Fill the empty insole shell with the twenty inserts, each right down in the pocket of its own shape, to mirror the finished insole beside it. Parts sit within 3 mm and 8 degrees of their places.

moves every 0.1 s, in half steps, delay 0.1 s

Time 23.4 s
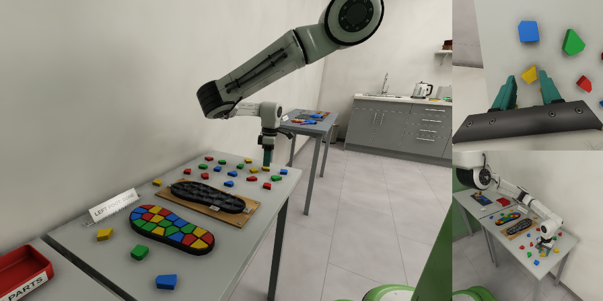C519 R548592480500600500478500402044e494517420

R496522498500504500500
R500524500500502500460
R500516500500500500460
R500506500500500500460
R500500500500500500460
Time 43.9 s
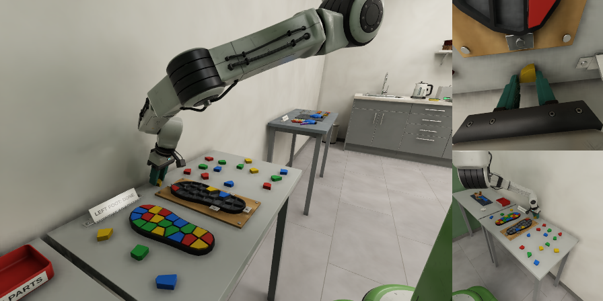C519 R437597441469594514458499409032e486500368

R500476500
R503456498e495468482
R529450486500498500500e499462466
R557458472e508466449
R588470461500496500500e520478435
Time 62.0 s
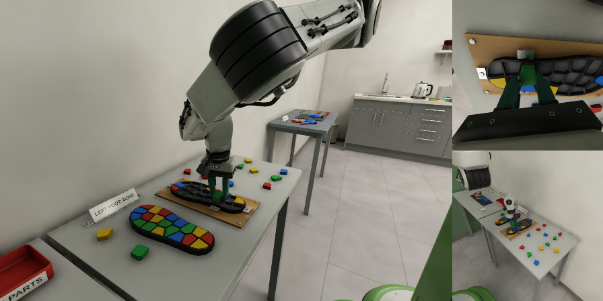C519 R498589406504599514403500525032e511491327

R500512500
R498514501
R500516500
R500514500
R500514500
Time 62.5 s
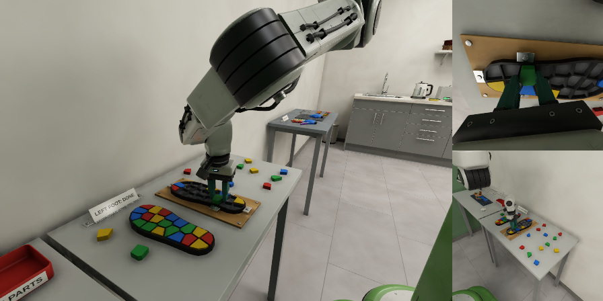C519 R498592406503599514403500525032e511493327

hold
R499508498500500500500
hold
hold
R499506498500500500510
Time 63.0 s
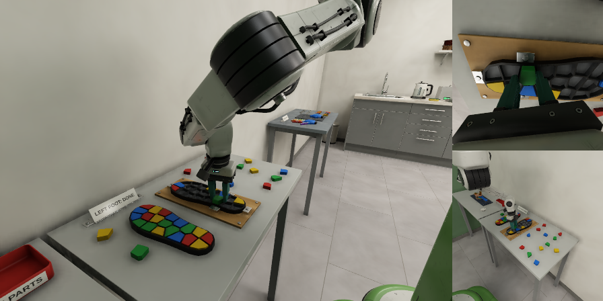C519 R498593406503599514403500525032e511494327

R499506498500500500506
hold
hold
hold
hold
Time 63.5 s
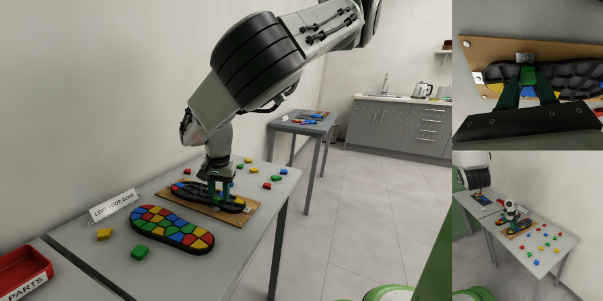C519 R498593406503599514403500525038e511494327

R500490500
R500474500
R514466508500500500503
R538470526498500501500
R564478547496500500500
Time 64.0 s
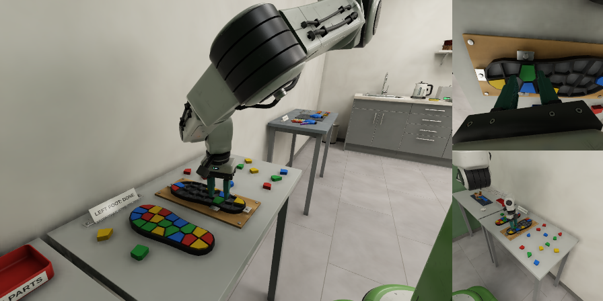C519 R499589406503599514403500525038e511492327

R586484561496500500500
R597490569494500501500
R602496573492500502500
R602502573489500502500
R603508570488502503500
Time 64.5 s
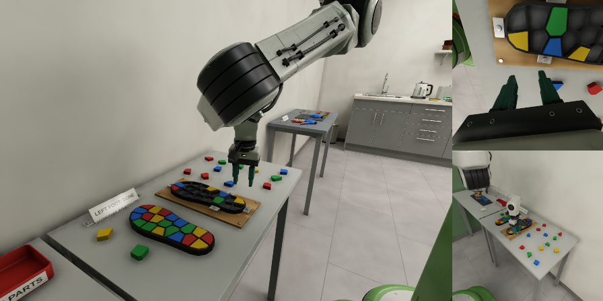C519 R520586422502600509403500525041e505503338

R591520563488502503500
R571534551490500503500
R546534531
hold
R504504502
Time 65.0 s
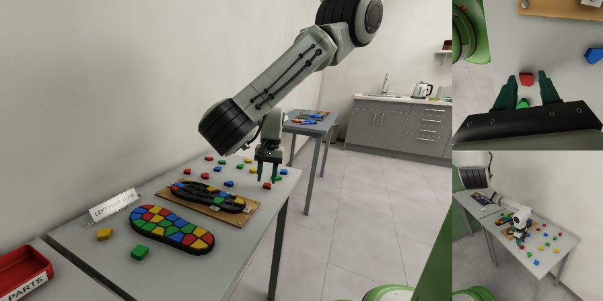C519 R541592436500600500403500526041e503524363

hold
hold
R500516500499498498500
R498532501499498498460
R498526501500498500500
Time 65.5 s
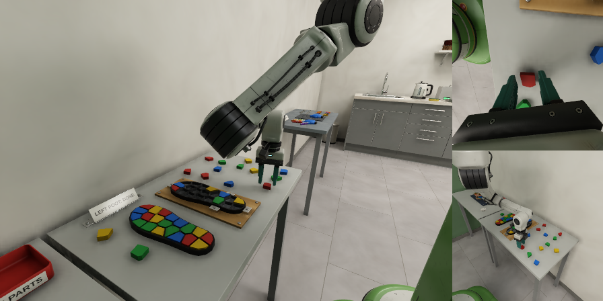C519 R541594437500600500403500525041e503525363

hold
R500500500
hold
hold
hold
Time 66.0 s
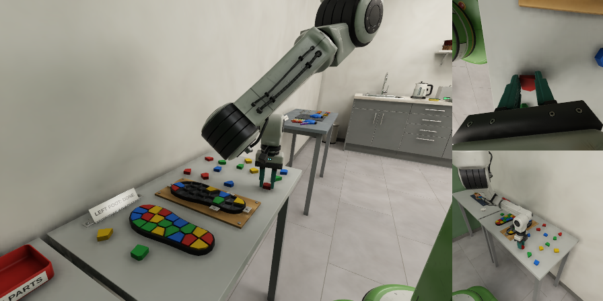C519 R541597437500600500403500525029e504526363

hold
R500496500
R500476500
R495456499500498500500
R469450495500484500500
R438456489500466500500
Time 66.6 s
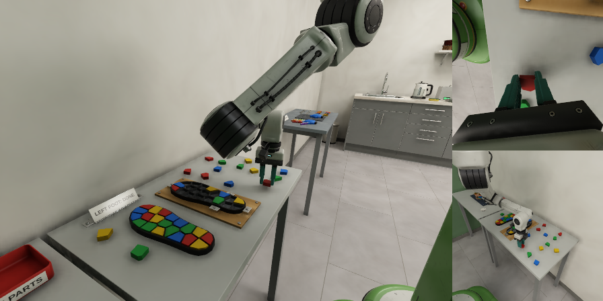C519 R541592437500600500403500524028e503524363

R407470482500448500500
R383482477500438500500e527484438
R373490476500432500500e532494447
R373494476500432500500
R373500476498432501500
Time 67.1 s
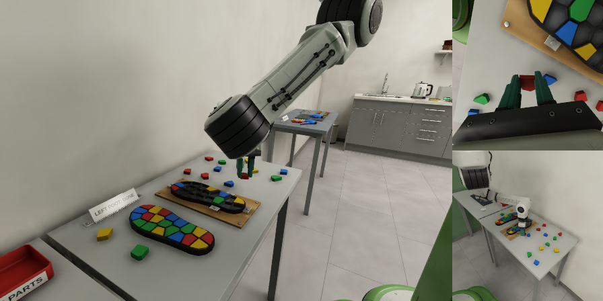C519 R516585432500600500402500478028e507520350

R373504476498432501500
R374508478501432502500
R378512476501434502500
R399518482501446502500
R428520486499460503500
